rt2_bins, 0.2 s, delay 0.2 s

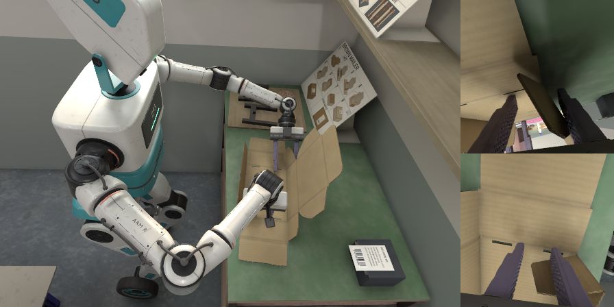R 499 -132 33, 5 21 -98, -100 4 -5, 40. L 600 85 23, 1 -84 -55, 99 -6 11, 62. Base. Camera 372 -629 897, 1 66 -75, 100 6 6

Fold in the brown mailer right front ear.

0 129 114 128 128 128 128 200 128 128 128 128 128 128 132 128 128 128
